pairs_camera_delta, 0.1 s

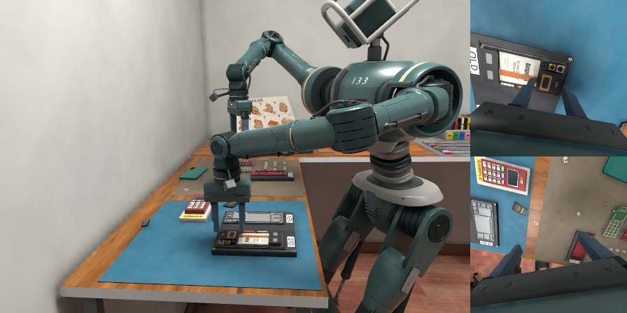R 15 -75 1243, 3 97 23, -31 -21 93, 110. L -15 176 901, 3 97 23, -99 0 12, 53. Base. Camera 429, -4 -97 -23

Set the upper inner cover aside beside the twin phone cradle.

L: position x=+0 y=+1 z=+0 rotation rx=+0.0 ry=+0.1 rz=+0.1 | base forward=+0 left=+0 turn_left=+0.0
